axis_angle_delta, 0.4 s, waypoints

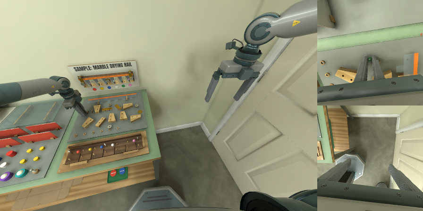R 474 -321 277, 0 0 -100, 0 -100 0, 128. L 659 492 16, 0 0 -100, 99 14 0, 15. Base. Camera 136 -5 599, 70 -5 -72, -7 -100 0

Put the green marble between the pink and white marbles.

right position: 0.0 0.0 0.0
left position: -0.4 -0.6 2.7; rotation: -0.19 -0.98 0.01 0.4; gripper: 1.2
base: 0.0 0.0 0.0
